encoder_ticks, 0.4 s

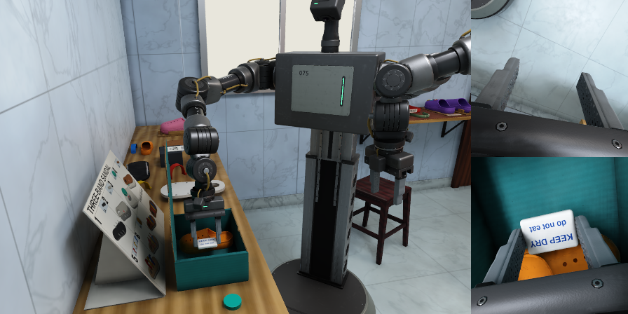R joints 87 15 -113 66 -54 4 103, 653 -147 61, 16 15 -98, 66 -75 0, 56. L joints 115 36 -120 119 -72 15 -48, 449 282 220, -8 6 -99, 60 80 0, 64. Torso joints 775. Base. Camera 1314 349 611, -81 -48 -34, -51 86 -2
3037,2220,760,2802,1430,2096,3219,56,3361,2460,682,3402,1224,2217,1501,64,775,0,0,2048

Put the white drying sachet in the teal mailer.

2991,2204,731,2756,1485,2092,3207,72,3361,2460,682,3402,1224,2217,1501,64,775,0,0,2048
